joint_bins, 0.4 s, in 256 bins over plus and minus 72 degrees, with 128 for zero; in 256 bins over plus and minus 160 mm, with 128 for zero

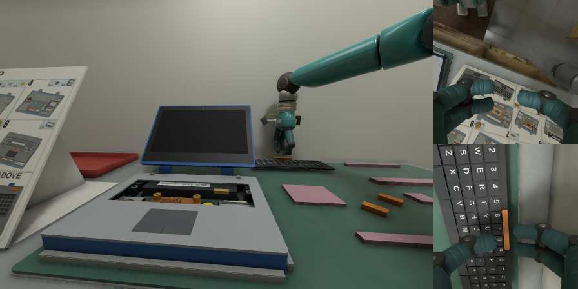R joints 104 70 -83 67 100 -82 39, 611 -378 41, 0 -1 -100, 94 -33 0, 18, tips 0 -18 129, 12 17 131, -12 17 130. L joints 108 104 -52 119 118 -107 -42, 371 342 250, 0 1 -100, 1 100 1, 24, tips 0 22 129, 12 -20 131, -12 -20 130. Torso joints 402. Base. Camera 188 -24 166, 95 -25 -18, -25 -97 0

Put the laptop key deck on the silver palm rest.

126 127 128 127 127 130 128 36 128 128 128 128 128 128 128 128 128 128 128 128 128 128 128 128 49 128 128 128 128 128 128 128 128 128 128 128 128 128
